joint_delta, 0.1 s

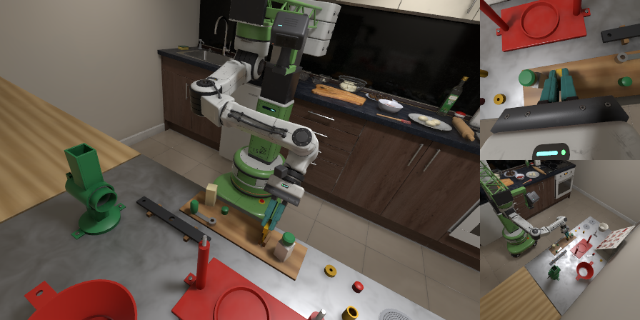R joints -5 82 -89 86 -139 90 88, 821 406 81, 66 3 -75, 4 -100 0, 11. Torso joints 380. Base. Camera 1241 504 547, -74 -38 -56, -53 83 14

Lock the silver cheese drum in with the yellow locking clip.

R500503503501503503498489 B500500500
